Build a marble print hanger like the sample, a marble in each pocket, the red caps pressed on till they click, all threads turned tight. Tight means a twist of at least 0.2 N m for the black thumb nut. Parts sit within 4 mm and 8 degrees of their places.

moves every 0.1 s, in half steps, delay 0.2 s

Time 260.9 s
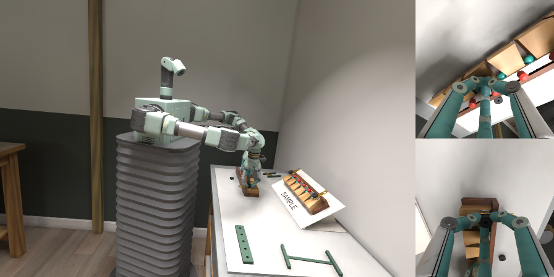C512 R570625536500600500425500566018t500484646i516509646m485508645e526557481 L575628581501600499490500401000t500506646i504497646m494498646e548550643

R497496498500652500500
R496496500500652500500
R496496500500652500500
R496496500502644501500t500514493i482488490m516491491
R496496500502604501500t500505498i494496497m506497497
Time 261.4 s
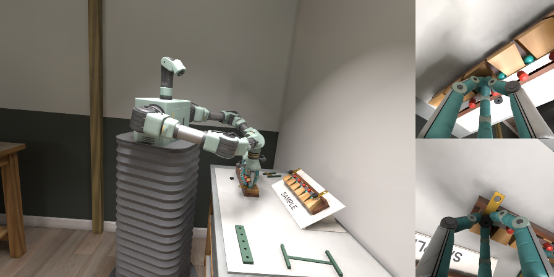C512 R570625535500600500525500597018t500484646i517509646m486509645e525562481 L575628581501600500490500401000t500506646i504497646m494498646e548551643

R497496501500556500500t500499500i501500500m499500500
Rt500498500i502501500m498501500
Rt500497500i502502500m497501500
Rt500497499i503502499m497502499
Rt500495499i503502500m496502500
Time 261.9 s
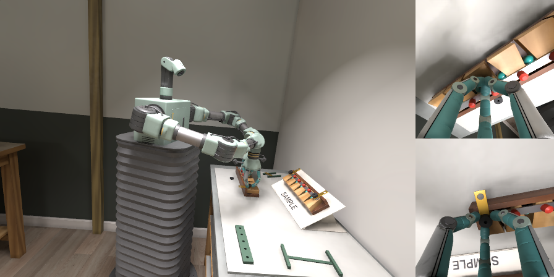C512 R569625535500600500565500576023t500481647i519510646m484510646e524565481 L575628581501600500490500401000t500506646i504497646m494498646e548551643

Rt500496500i501501500
R498498499500492500500
R498496499500452500500
R498496499500404500500i500501500e503484499
R498496499501366498500
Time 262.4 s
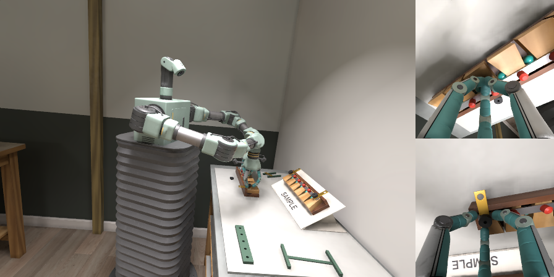C512 R569625535500600500560500580031t500476646i521512646m480512646e525564481 L575628581501600499490500401000t500506646i504497646m494498646e548551643

R498496499500352500500
R498496499500348500500m499500501
R498498499500346500500
R498498499500346500500
R498498499500346500500
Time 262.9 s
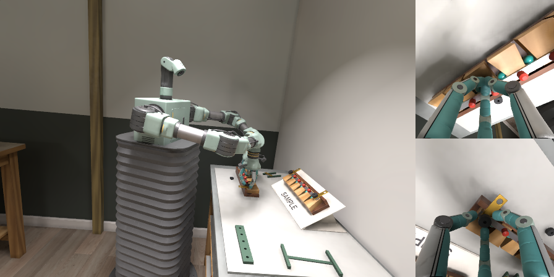C512 R569625535500600500473500596032t500476646i521512646m479512646e526560481 L575628581501600499490500401000t500506646i504497646m494498646e548551643

R498498499500346500500
R498498499500346500500
R498498499500346500500e502482504
R498498499500346500500
R498498499500348500500
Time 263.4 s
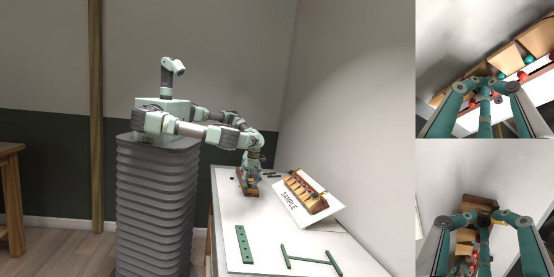C512 R569625535500600500402500518032t500476646i521512646m479512647e527553481 L575628581501600499490500401000t500506646i504497646m494498646e548551643

R498498499500346500500
R498496499500346500500
R498498499500346500500
R499498497500348500500
R498498499502348501500
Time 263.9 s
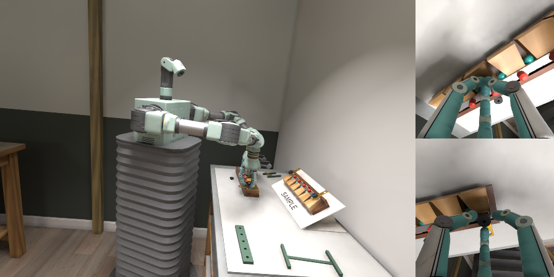C512 R569625535500600500440500420032t500476646i521512646m479512647e527549482 L575628581501600500490500401000t500506646i504497646m494498646e548551643

R498498499500346500500
R500498500500346500500
R498498499500346500500
R498498499500346500500
R498498499500346500500
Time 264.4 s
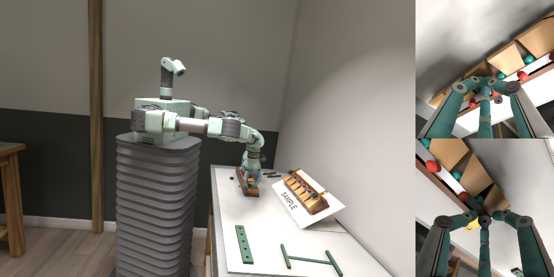C512 R569625535500600500554500416032t500476646i521512646m479512647e527544483 L575628581501600500490500401000t500506646i504497646m494498646e548551643

R498500499500346500500
R498500499500346500500e501500506
R498500499500354500500
R498498499500396500500
R499498497500444500500
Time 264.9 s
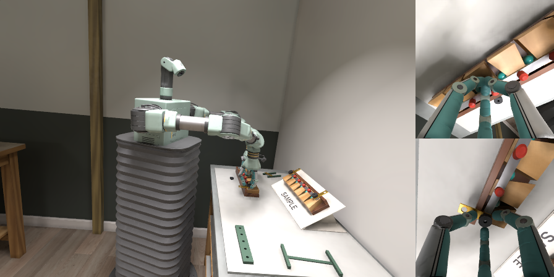C512 R569625536500600500600500501032t500476646i521512646m479512647e527542484 L575628581501600499490500401000t500506646i504497646m494498646e548551643

hold
hold
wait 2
R497500501t500505500i497498500m505498500
R496500500500508500500
R496500500500548500500t500505500i497498500m505497500
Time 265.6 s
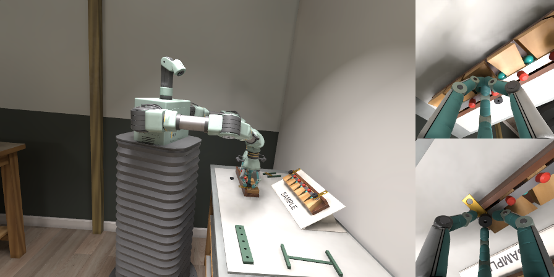C512 R569625535500600500594500535032t500476646i521512646m479512647e527541484 L575628581501600499490500401000t500506646i504497646m494498646e548551643

R497500501500596500500t500505500i496498500m505497499
R497498501500634500500t500505500i496498500m501499499
R497498501500648500500t500501500i499499500
R497498501500652500500t500507497i492496496m509494496
R498500499500654500500t500513493i482491490m519488490
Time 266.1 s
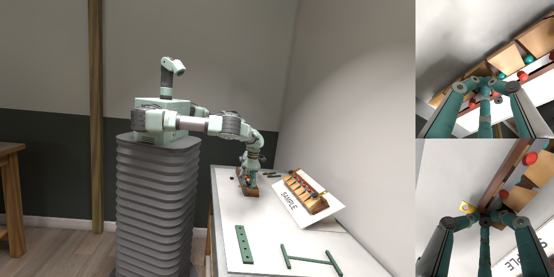C512 R569625536500600500600500493022t500482647i518510647m484510647e527542484 L575628581501600500490500401000t500506646i504497646m494498646e548551643

R500498500500654500500t500518490i475488485m525484484
R500498500500654500500i475490485e498522496
R500498500500654500500m523485485
R498498499500654500500i476492486
R498496499500654500500
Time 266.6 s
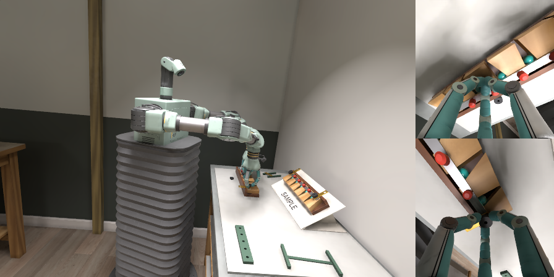C512 R569625536500600500528500404018t500484646i517507646m485509646e527546483 L575628581501600499490500401000t500506646i504497646m494498646e548550643

R498496499500654500500
R498496499500654500500
R498496499500654500500i475493486m522485485
R497496498500654500500e499526497
R497496498500654500500
